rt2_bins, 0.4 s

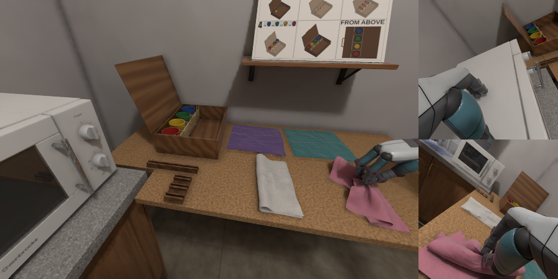R 511 -562 960, 15 21 -96, 38 89 26, 0, tips 21 50 151, 30 63 153, 6 63 153. L 495 428 1213, 0 0 -100, -100 0 0, 119, tips 21 14 152, 30 -130 154, 6 -130 154. Base. Head -12 31. Camera 248 -18 1325, 84 -17 -52, -20 -98 0

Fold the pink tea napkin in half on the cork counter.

0 125 123 116 128 128 128 254 128 128 128 128 128 128 128 128 128 128 128 128 128 128 128 0 128 128 128 128 128 128 128 128 128 128 128 128 128 128
